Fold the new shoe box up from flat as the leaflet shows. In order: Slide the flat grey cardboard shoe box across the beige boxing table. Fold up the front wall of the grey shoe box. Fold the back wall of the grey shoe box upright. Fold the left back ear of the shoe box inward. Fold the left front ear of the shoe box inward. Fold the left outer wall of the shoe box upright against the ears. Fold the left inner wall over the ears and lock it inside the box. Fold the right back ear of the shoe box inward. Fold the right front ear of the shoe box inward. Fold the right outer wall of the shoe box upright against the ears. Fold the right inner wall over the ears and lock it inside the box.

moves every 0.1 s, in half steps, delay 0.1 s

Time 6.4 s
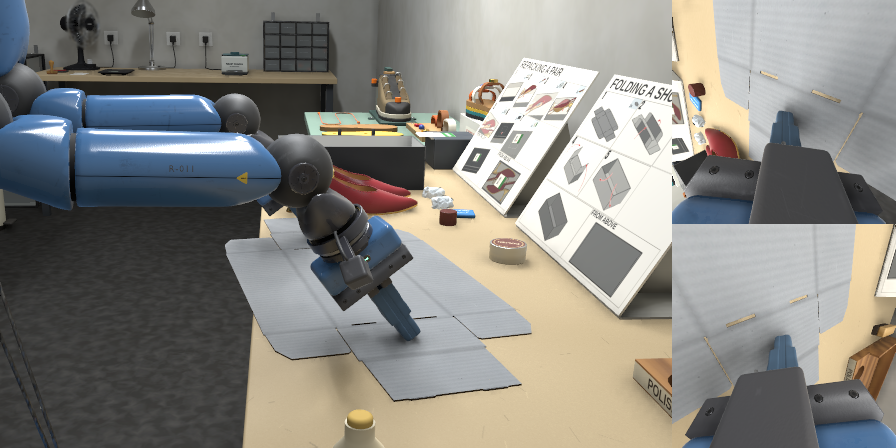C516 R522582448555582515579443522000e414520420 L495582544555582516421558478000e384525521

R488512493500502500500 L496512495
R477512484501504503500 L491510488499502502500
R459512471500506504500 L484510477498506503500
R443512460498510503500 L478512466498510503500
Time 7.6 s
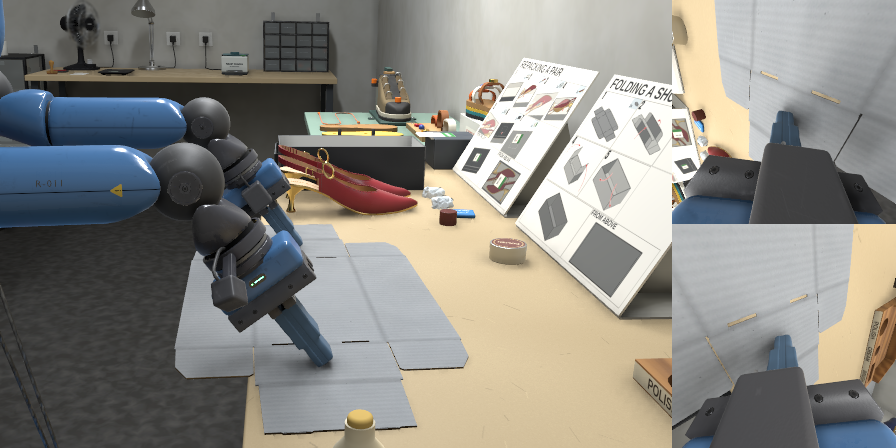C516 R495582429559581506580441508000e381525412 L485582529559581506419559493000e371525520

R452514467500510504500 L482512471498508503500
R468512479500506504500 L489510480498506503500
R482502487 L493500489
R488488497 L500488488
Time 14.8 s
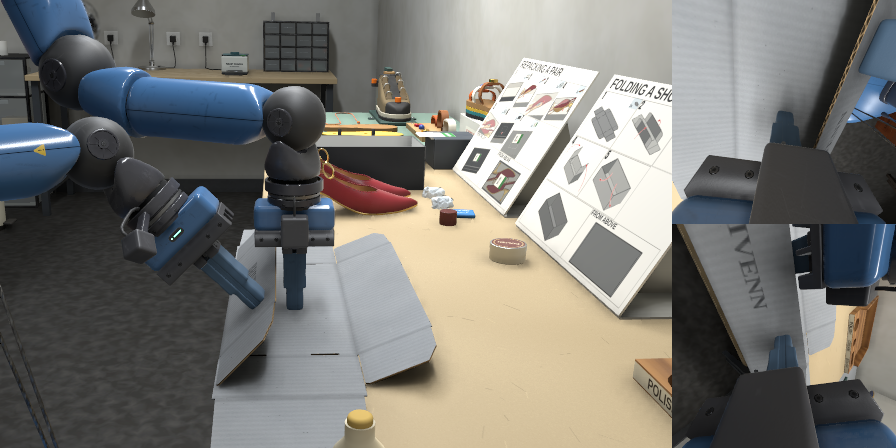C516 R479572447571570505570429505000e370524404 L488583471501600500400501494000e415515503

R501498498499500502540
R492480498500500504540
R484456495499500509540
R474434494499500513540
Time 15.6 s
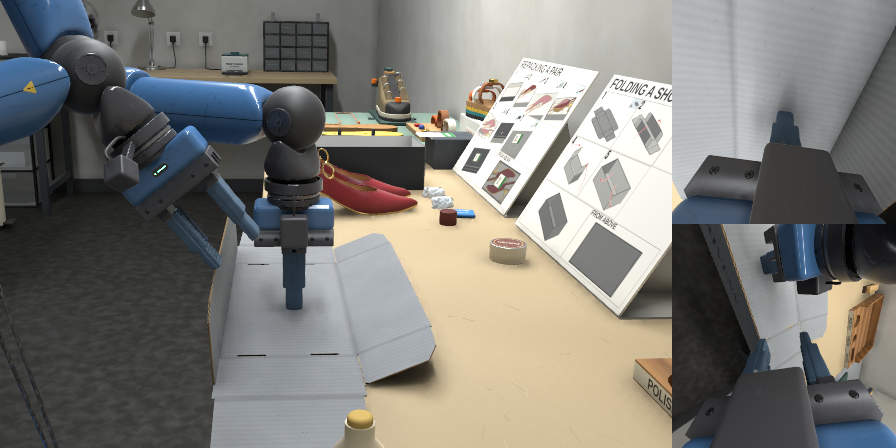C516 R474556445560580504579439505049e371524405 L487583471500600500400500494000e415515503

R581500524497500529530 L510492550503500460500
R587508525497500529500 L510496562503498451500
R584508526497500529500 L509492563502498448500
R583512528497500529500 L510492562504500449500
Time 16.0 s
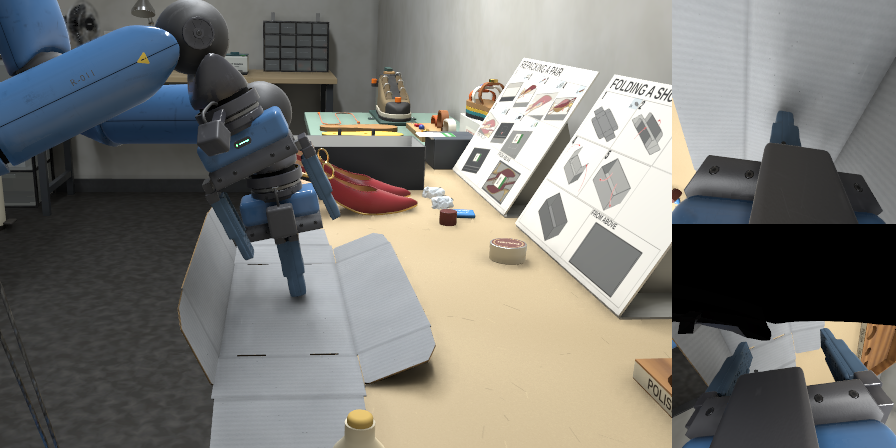C516 R491554450541591503591459507094e397525418 L489581480524597502403525493000e401522510

R582520529499500530500 L509496556505500452500
R572530535499500530500 L506502534501498470500
R559536541497500529500 L503510511502500489500
R542542539498500527500 L502512501501500498500
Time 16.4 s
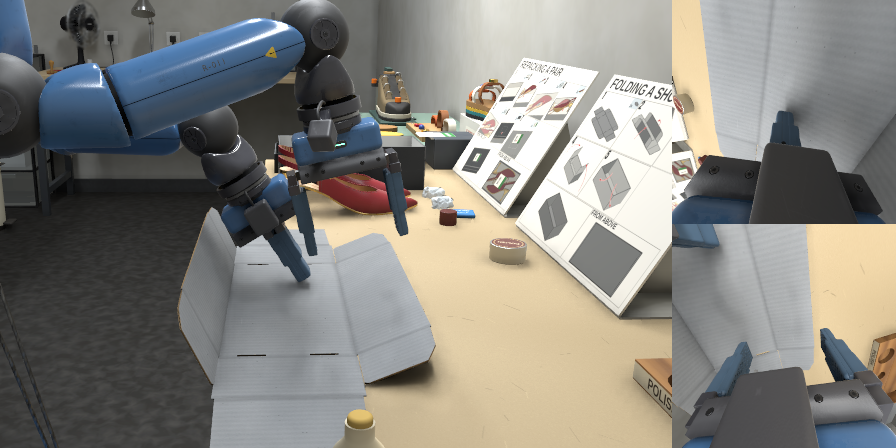C516 R509559457520598502598480507094e424515428 L491580491554584504416554494000e385525517

R530546531499500522500 L500512500
R521548528499500518500 L498510499
R508552518498500511500 L498512499
R496556507 L498518499
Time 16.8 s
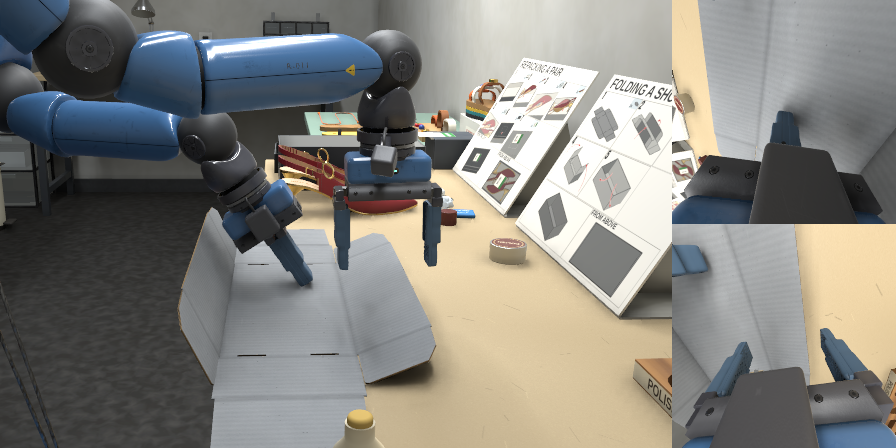C516 R516568464502600500600498507094e441501435 L491582491555584504417555494000e385525517

R488554500
R483542497
R483518497
R484492500
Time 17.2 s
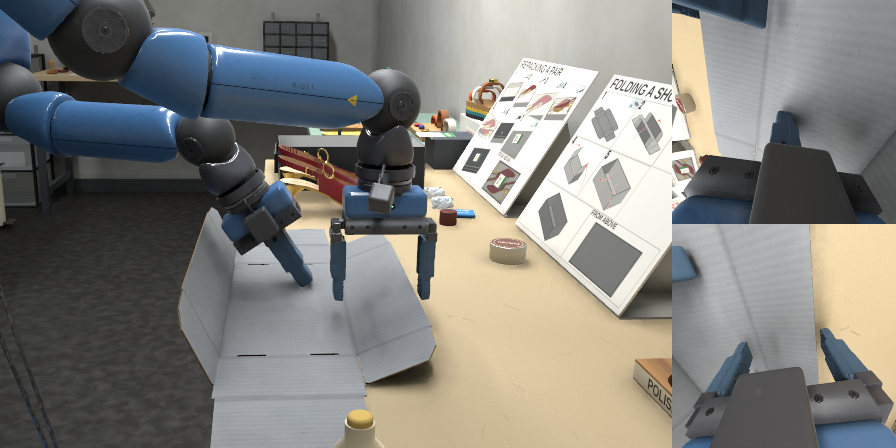C516 R514579465500600499600500507094e443500436 L491582491556583504417556494000e385525517

R480476498
R473470498
R463466497501500503500
R452464495
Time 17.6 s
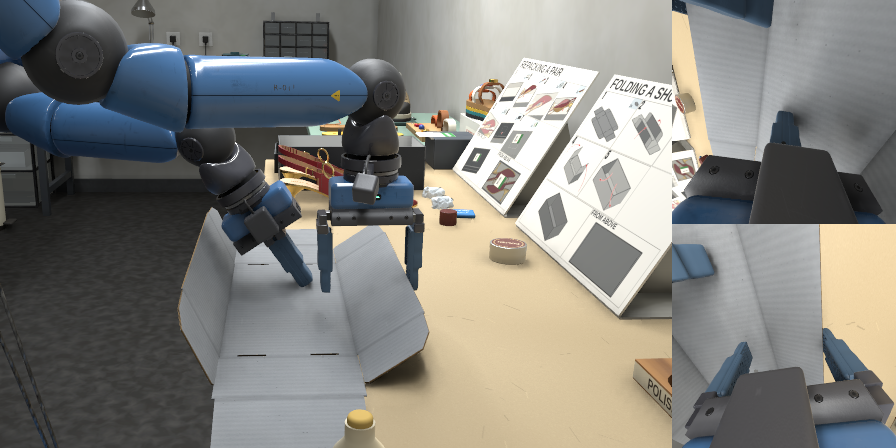C516 R509573465502600500600499507094e434507434 L491582491555583504417556494000e385525517

R439470494
R430480494
R425496493
R430512494
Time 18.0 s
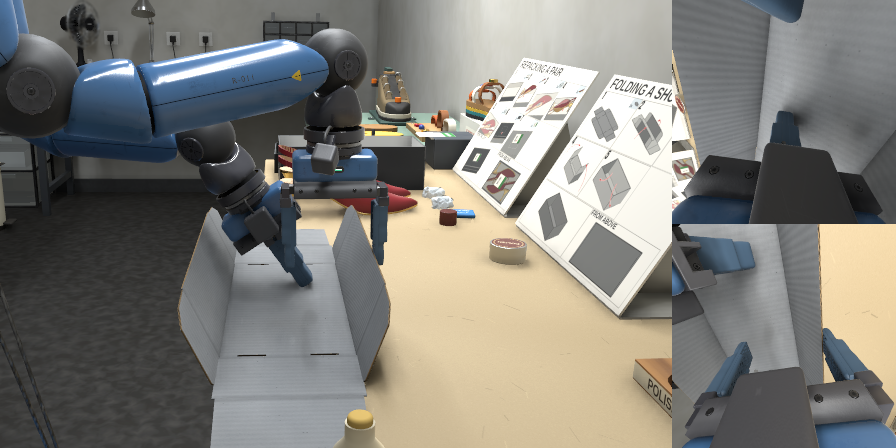C516 R496566464502600500600498507094e422516430 L491582491555583504417556494000e385525517

R440518495
R452520495
R463520497
R473520498499500502500
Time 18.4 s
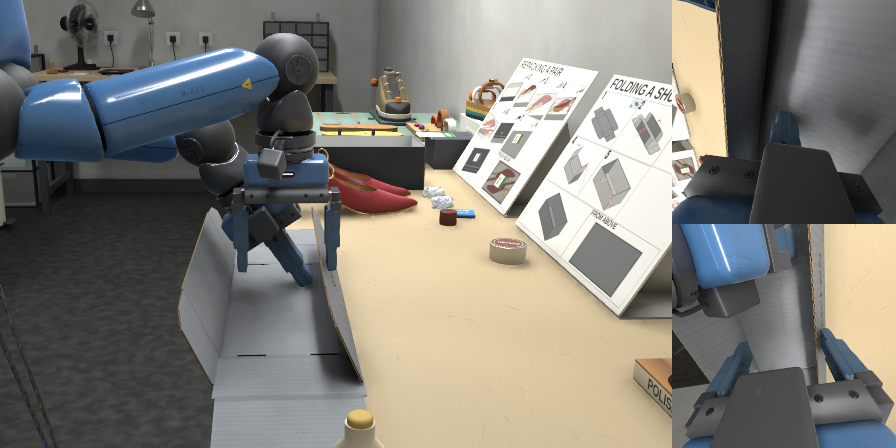C516 R484569463501600500600499507094e412520427 L491582491556583504417556494000e385525517

R498516499501500491500
R522514501502500480500
R536518502502500473500
R543524502501500470500
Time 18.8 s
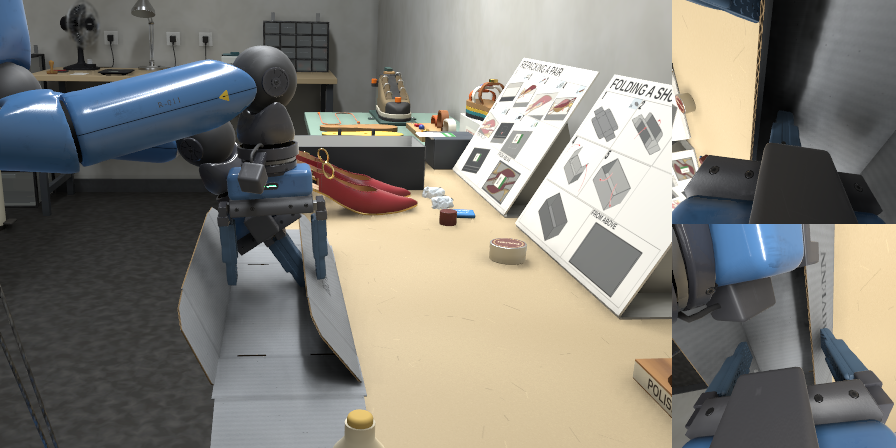C516 R484572463509600501599491507094e409521426 L491582491556583504417556494000e385525517

R554522503502500469500
R562516504503500471500
R552514502502498480500
R531514502
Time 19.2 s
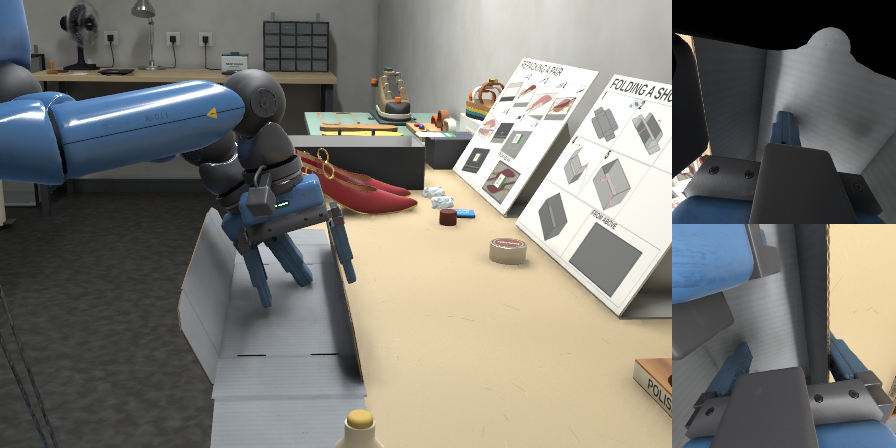C516 R495576464531595502595469507094e407522425 L491582491556583504417556494000e385525517

R516516500
R509514501
R504514500
R503516499
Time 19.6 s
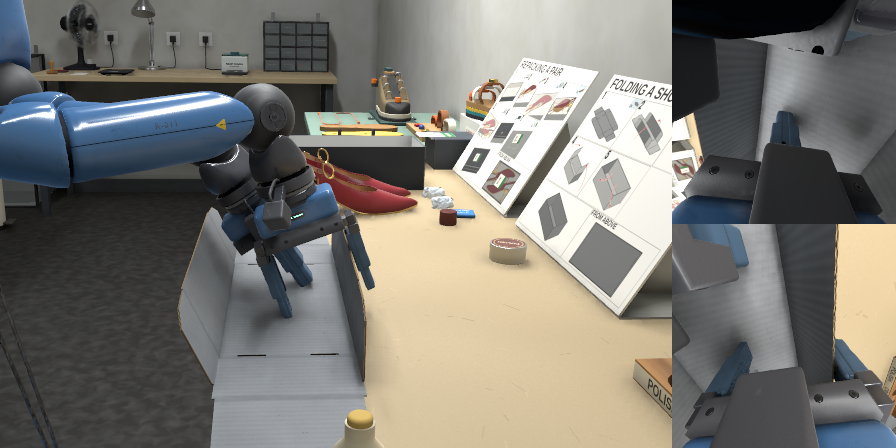C516 R499579464534594503594466507094e409521425 L491582491556583504417556494000e385525517

R503518499
hold
hold
L497494501
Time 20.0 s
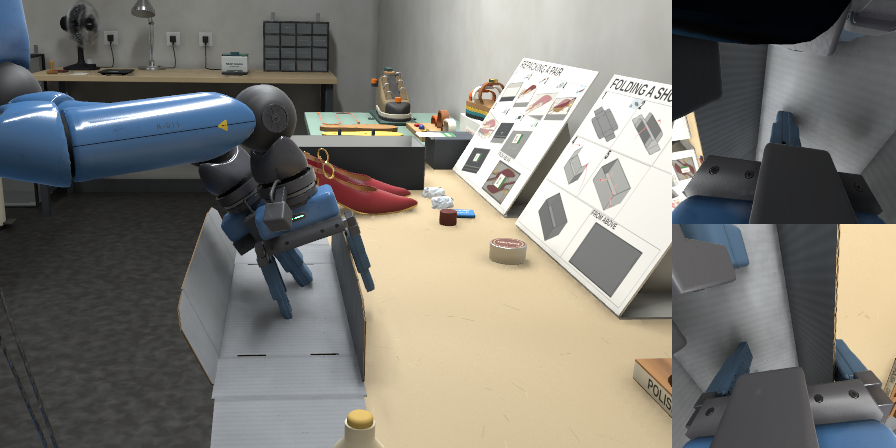C516 R499579464533594503594467507093e409521426 L491582491556583504417556494000e385525517

L499468506499500506500
L507438516499500513500
L515420525499500522500
L519416532497500529500
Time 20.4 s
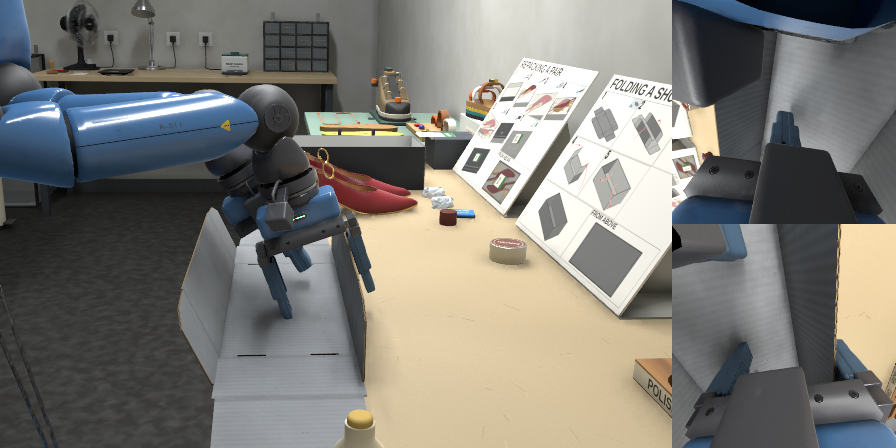C516 R499579464532595503594468507093e410521426 L492573493550587504414550494000e388525516

L523420536498500531500
L533438551498500531500
R503514499 L542460566498500531500
L547482574499500530500
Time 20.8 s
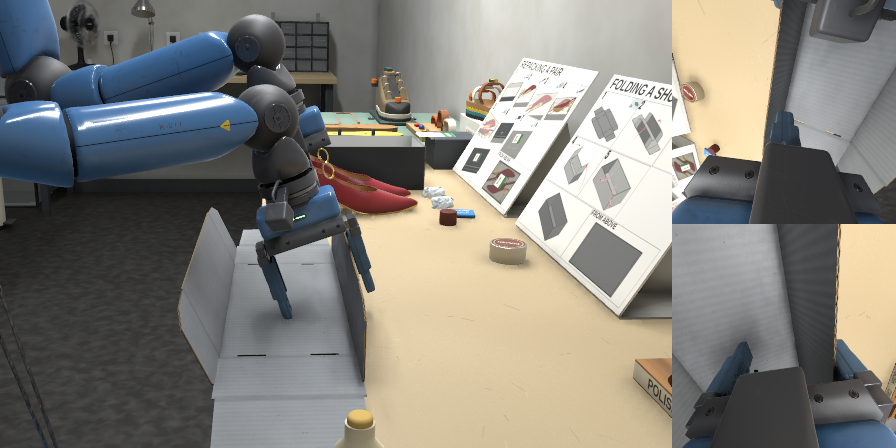C516 R499579464532595503594468507093e410521426 L496559501532595502406533493000e401522515

L551498576498500527500
L547518574498500527500
L540538567498500524500
L524564546500500516500
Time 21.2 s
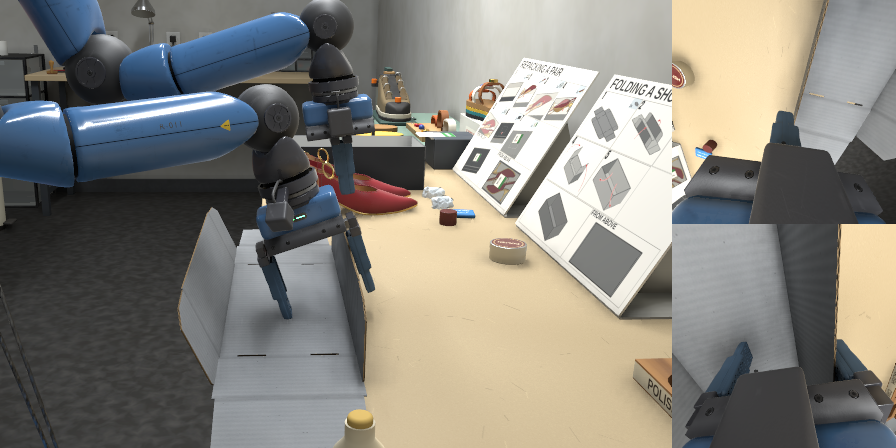C516 R499579464532595503594468507093e410521426 L507559519509600500401509493000e425512520

L505584526501500510500
L489588515500500507500
L478578510500500504500
L466548506501500503500
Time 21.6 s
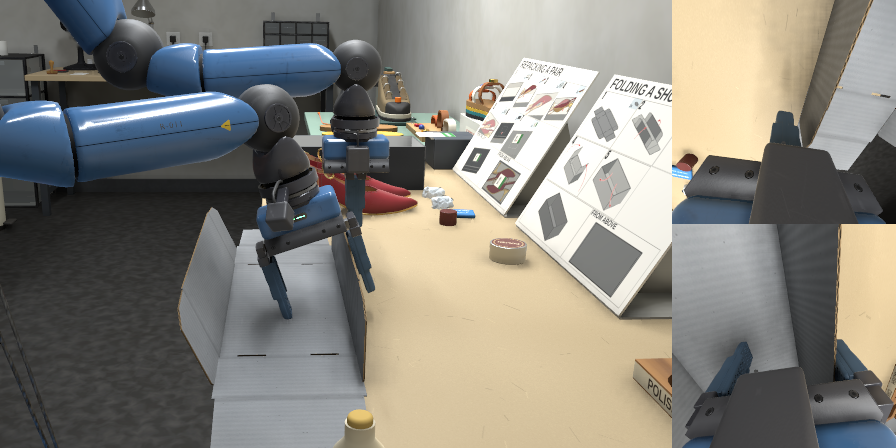C516 R499579464532595503594468507093e410521426 L507576525501600500400501493000e427511522

L460516505
L453502498
L447502488
L448502470
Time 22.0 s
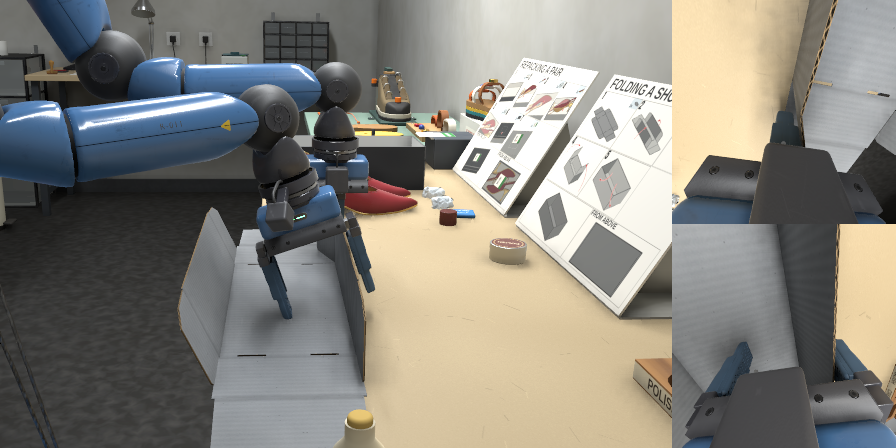C516 R499579464532595503594468507093e410521426 L497580525500600500400500493000e416517521

L454502455499500502500
L468502447
L485502443
L501502443
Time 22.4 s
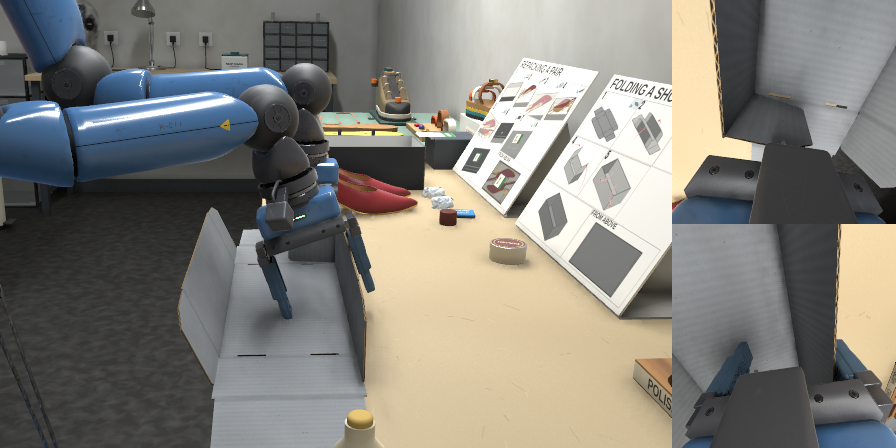C516 R499579464532595503594468507093e410521426 L488580515500600500400500493000e409520518

L512502447
L525502457
L531500467
L521500475
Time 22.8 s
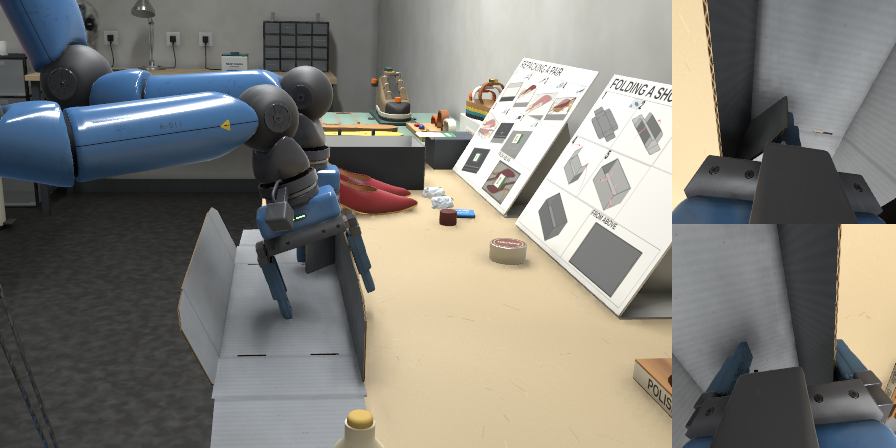C516 R499579464532595503594468507093e410521426 L491580505500600500400500493000e413518515

L511500481
L504502489
hold
hold
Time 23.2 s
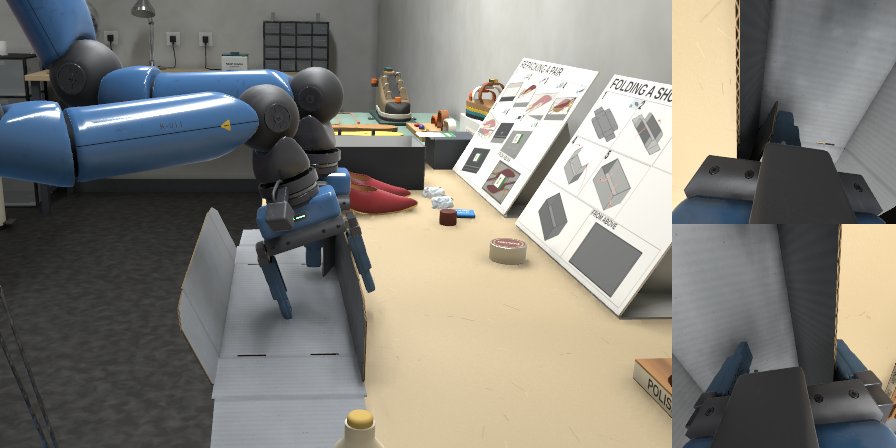C516 R499579464532595503594468507093e410521426 L493580501500600500400500493000e415517514

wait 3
L503502502
hold
L504502500
hold
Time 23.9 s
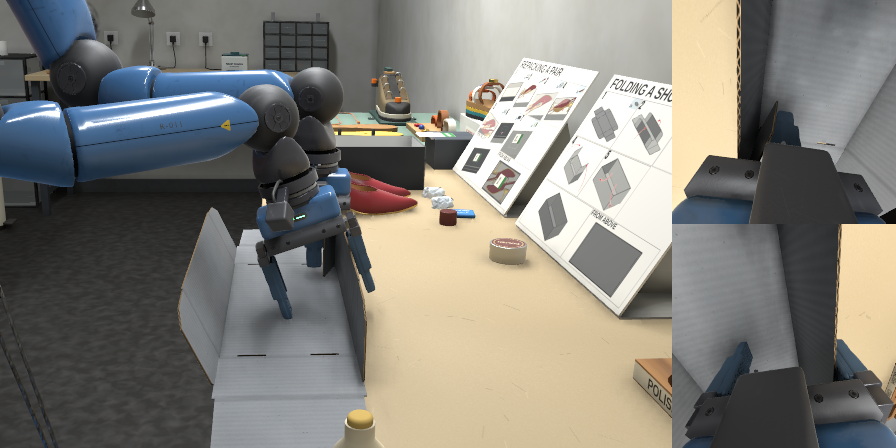C516 R499579464532595503594468507093e410521426 L493580501500600500400500493000e415517514

hold
L475502499
L449502500
L431502515
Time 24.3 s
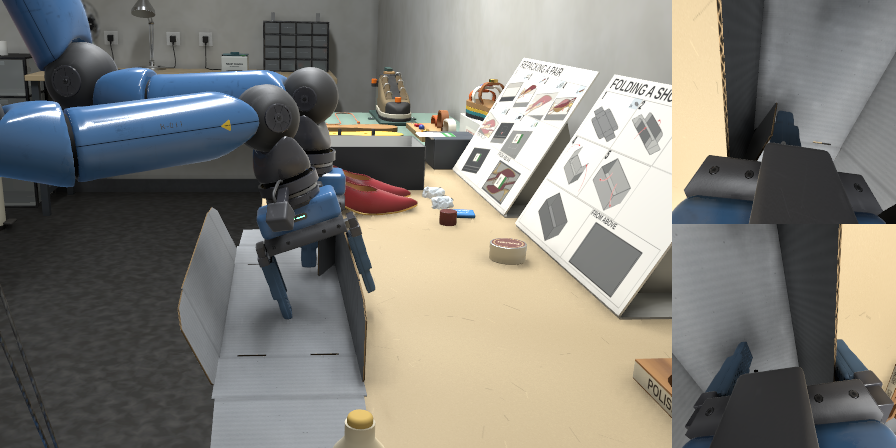C516 R499579464532595503594468507093e410521426 L488580501500600500400500493000e409519514

L428500537
L449502568
L477502591
L490502601
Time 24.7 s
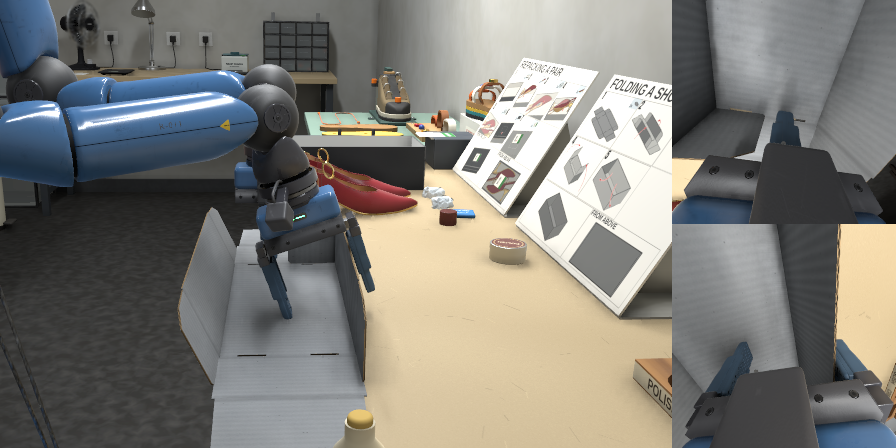C516 R499579464532595503594468507093e410521426 L477580515500600500400500493000e397523519

L489504602
L474502596
L457500582
L430502545
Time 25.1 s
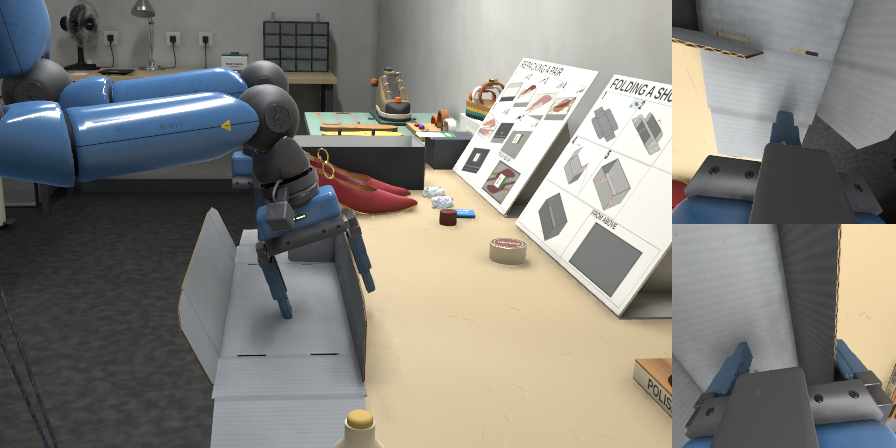C516 R499579464532595503594468507093e410521426 L470580535500600499400500493000e392524522

L410502512
L399502494
L405500484
L438502455
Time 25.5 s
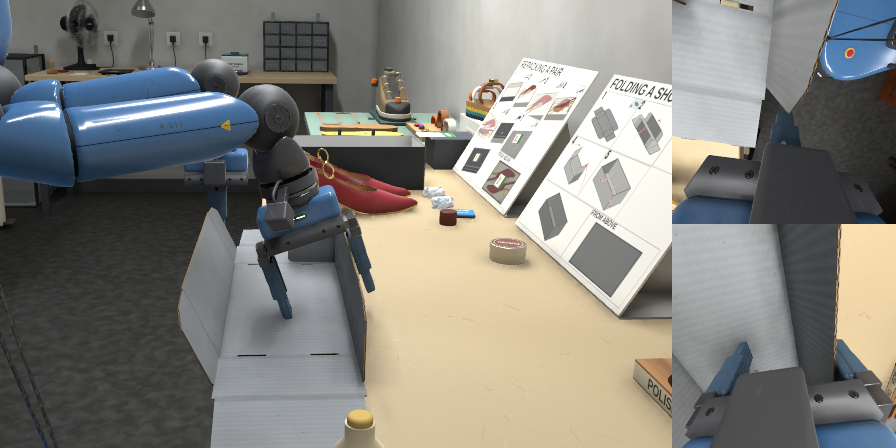C516 R499579464532595503594468507093e410521426 L449580535500600500400500493000e372525519

L482502427
L534502434
L569502457
L581502485
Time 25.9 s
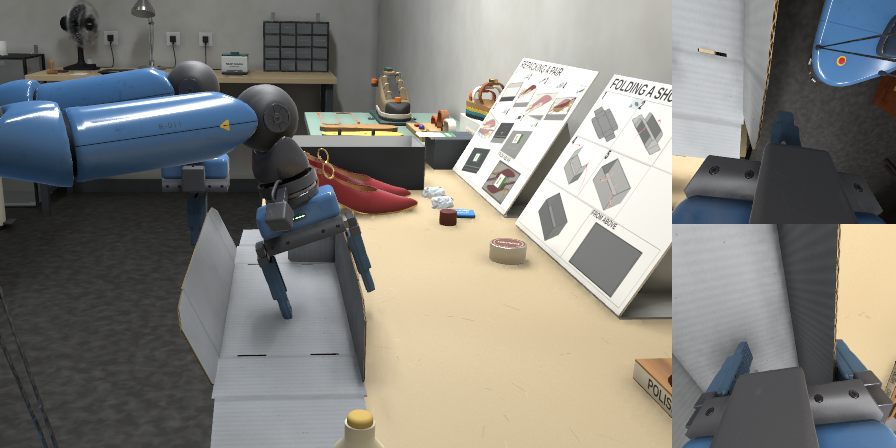C516 R499579464532595503594467507093e410521426 L451580524500600500400500493000e370525519

L575500502
L567500504
L561500499
L559500481
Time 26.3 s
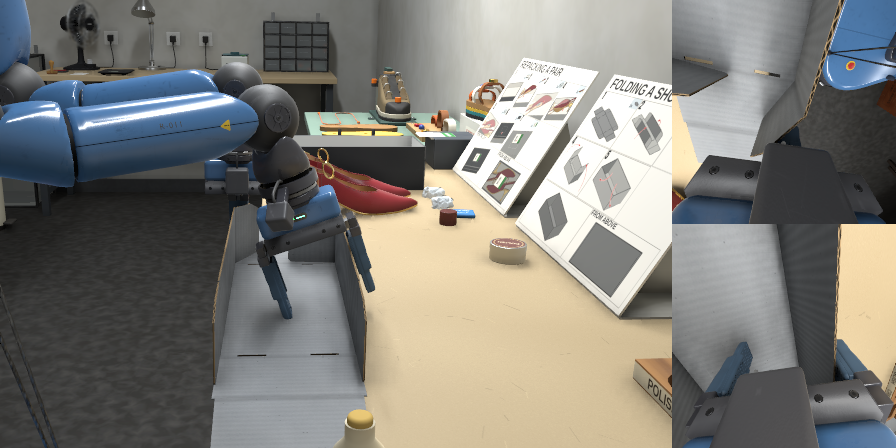C516 R499579464532595503594468507093e410521426 L468580523500600500400500493000e388525520

L557500462
L544500449
L529500445
L512502447
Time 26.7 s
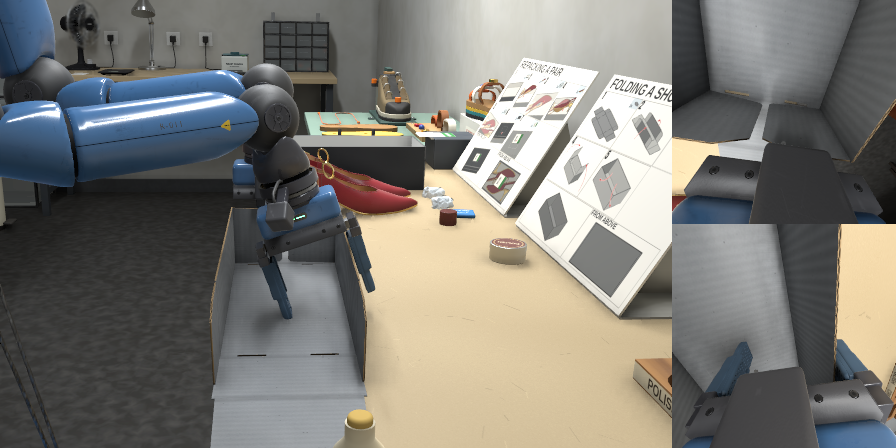C516 R499579464532595503594468507093e410521426 L476580514500600500400500493000e396523519

L500502449
L492500458
L491500472
L500502500
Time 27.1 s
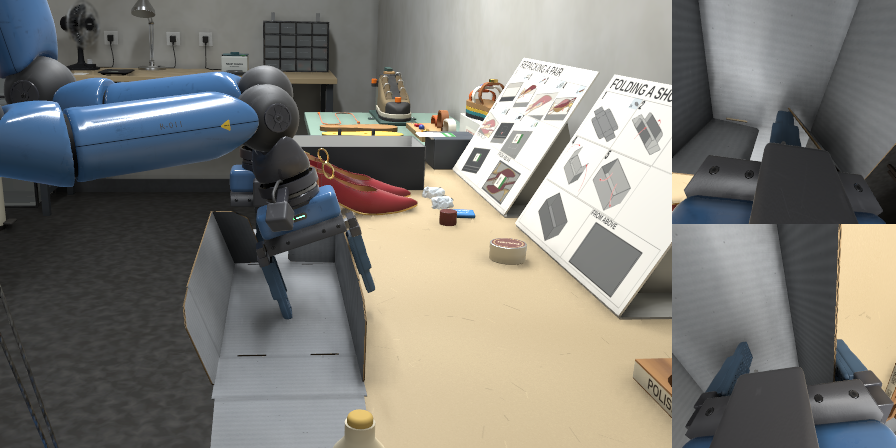C516 R499579464532595503594468507093e410521426 L476580504500600500400500493000e397523517

L512502528
L513502545
L505502551
L485502561
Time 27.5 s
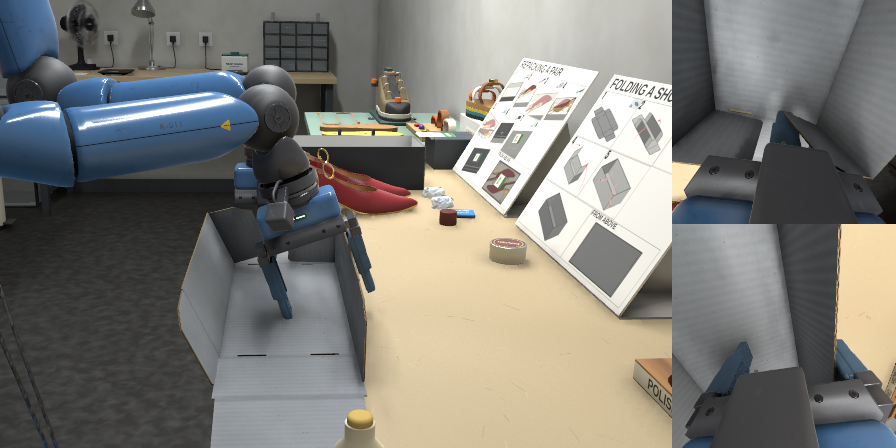C516 R499579464532595503594468507093e410521426 L477580512500600500400500493000e398523518

L470498571501500498500
L466488578502496492500
L467482576503494488500
L480488546501496491500
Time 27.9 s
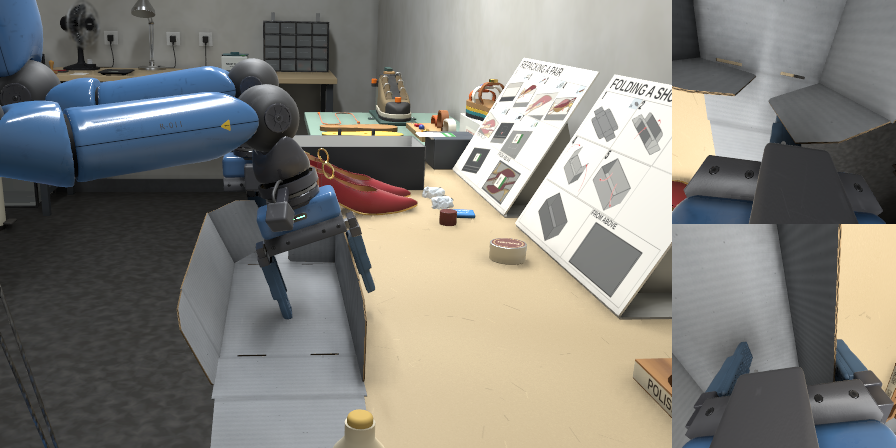C516 R499579464532595503594468507093e410521426 L470578528505600500401505490000e388525521

L495496516
hold
R503514499500502496500
hold
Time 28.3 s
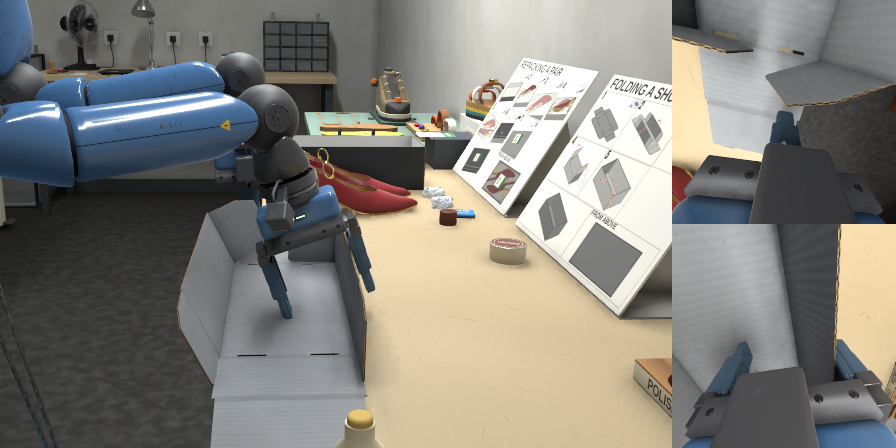C516 R499579464532595503594468507093e410521426 L469577530507600500401507490000e386525521

hold
L485504498503496490540
L468506495505490480540
L450508494505486471540
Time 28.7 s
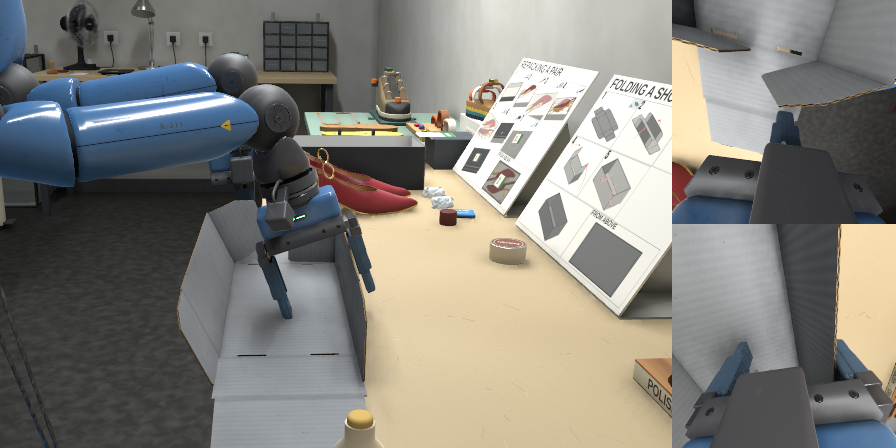C516 R499579464532595502594468507094e410521426 L467578530512599502401512488000e383525521

L440508495507482465540
L440510495509482461540
L446516497509484461540
L459532499510486459540
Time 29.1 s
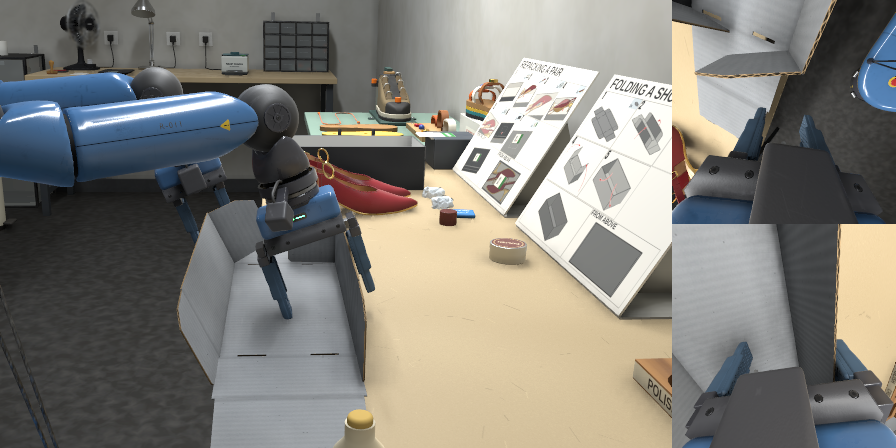C516 R499579464532595502594467507093e410521426 L452580529540591512412542476063e350521519

L474548501511488460532
L490562501511492460500
L503570502512494463500
L520566505508498475500
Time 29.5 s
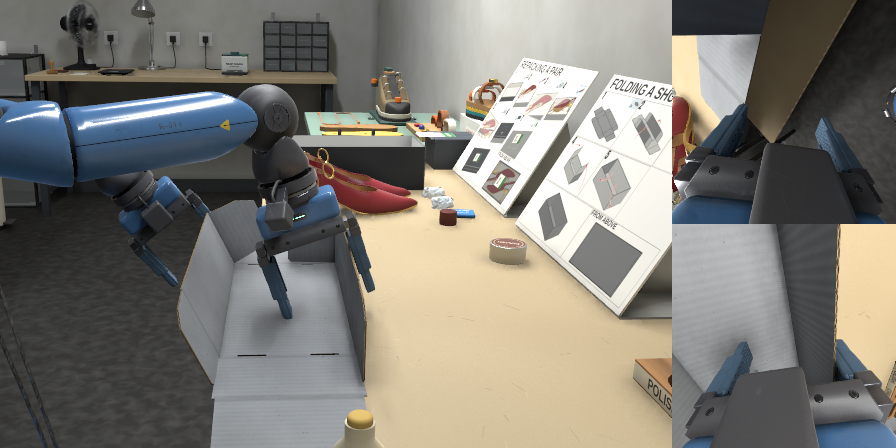C516 R499579464532595502594467507093e410521426 L449592529563574523430567475094e339517524

L539554509
L547542516
L545534514
L531512511
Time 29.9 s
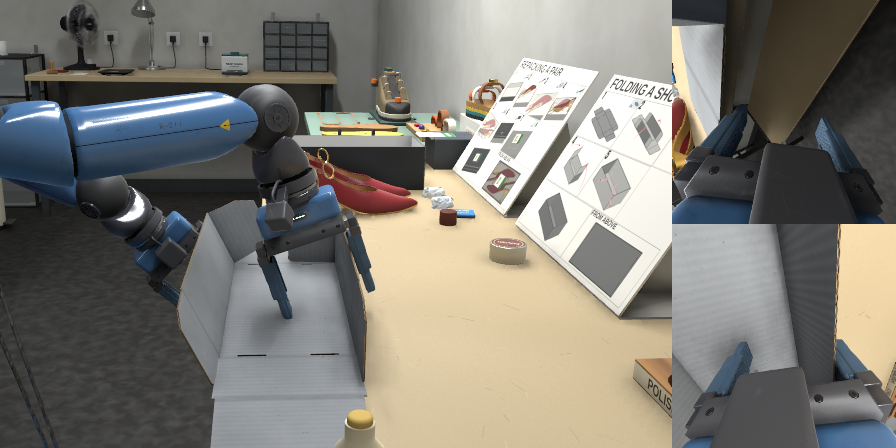C516 R499579464532595502594468507093e410521426 L457602532567571524434571476094e349521521

L512486503
L501470498500502500500
L501464494500504500500
L501462491500506500500
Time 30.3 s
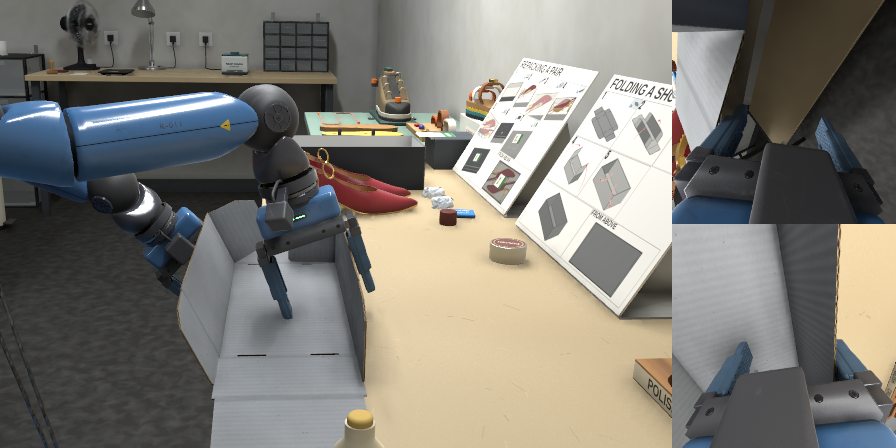C516 R499579464532595502594468507093e410521426 L458597532567571523433571477094e347521521

L501460487500510500500
L503462483499512502500
L504460481500514500500
L503452483500514500500
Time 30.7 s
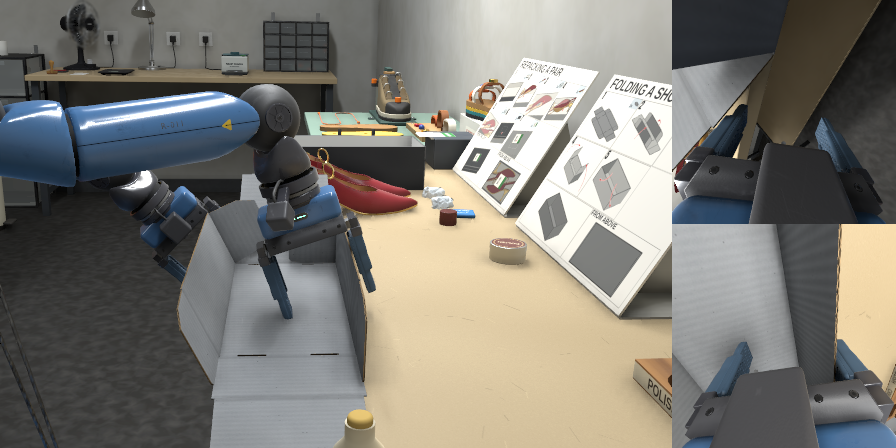C516 R499579464532595502594468507093e410521426 L458588528569571517431571483094e343519521

L502444485500512500500
L505434480500516500500
L508424470500522500500
L510420455500518500500
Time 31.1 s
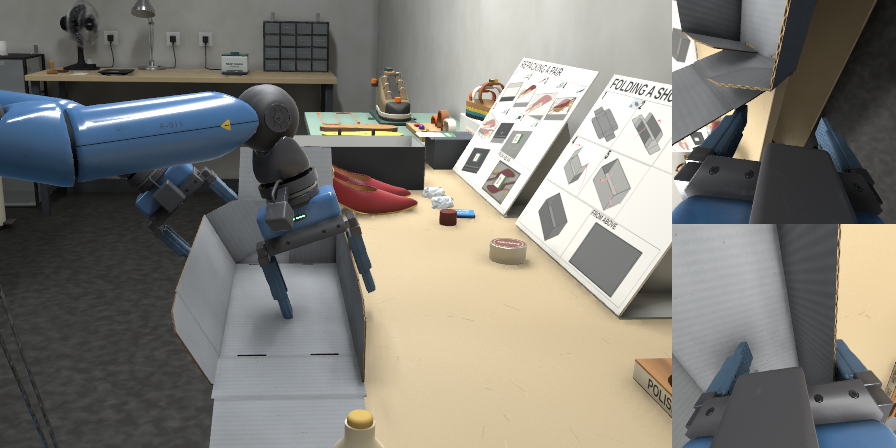C516 R499579464532595502594467507093e410521426 L459574523570571508430571492094e339518521

L508426438
L506446439500502500500
L508468451
L512486451499500502500
